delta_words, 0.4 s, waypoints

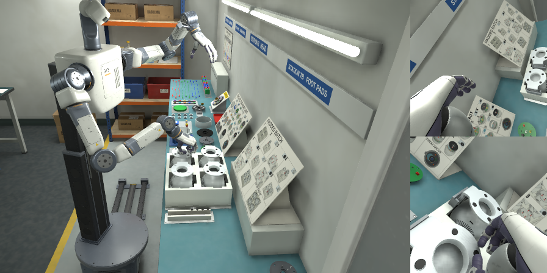R -57 763 1243, 3 100 0, 97 -3 26, 4, tips 17 33 106, 18 61 108, 7 43 74, -10 40 66, -21 39 59. L -5 357 1564, 0 100 0, -81 0 59, 96, tips 15 21 118, 21 -114 119, 4 -115 121, -13 -115 117, -28 -113 96. Base. Camera 929, 2 47 88, 100 -4 0

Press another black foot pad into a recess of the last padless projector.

R left 12 up 9 near 5 tipnear 1 tipleft 4 open 1t500500500i499501501m500500500r500500500l499500499 L right 0t500500500i500499499m500499499r500501500l500500500 B500500500
